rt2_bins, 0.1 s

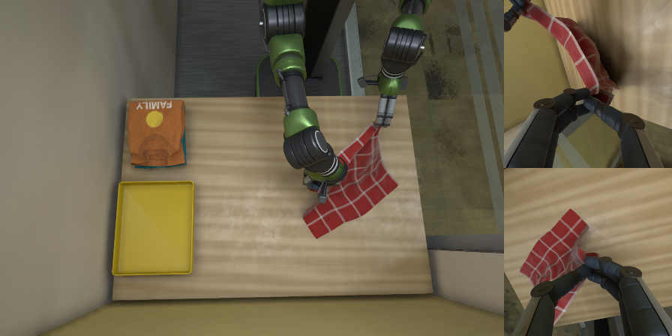R 658 -107 225, 11 0 -99, -19 -98 -3, 0, tips 0 -4 142, 12 4 144, -12 5 144. L 486 88 229, 73 -1 -68, -65 31 -70, 0, tips 0 3 141, 12 -6 145, -12 -2 143. Base. Camera 807 -305 1093, -22 2 -97, 3 100 1

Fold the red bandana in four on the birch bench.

0 126 128 128 128 127 133 255 128 128 128 128 128 128 128 128 128 120 122 129 120 128 135 255 128 128 128 128 128 128 128 128 128 128 128 128
